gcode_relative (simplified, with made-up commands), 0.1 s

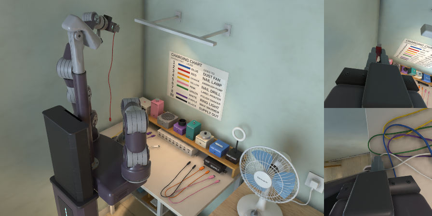R 196 191 20, -15 62 -77, 98 2 -18, 0. L 377 319 674, 87 28 -42, 26 -96 -10, 15. Base. Camera -642 -956 1154, 64 57 -51, 69 -73 4

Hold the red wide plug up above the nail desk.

T2 G91 G1 X0.0 Y0.0 Z0.0 A0.0 B0.0 C0.0 S0.0
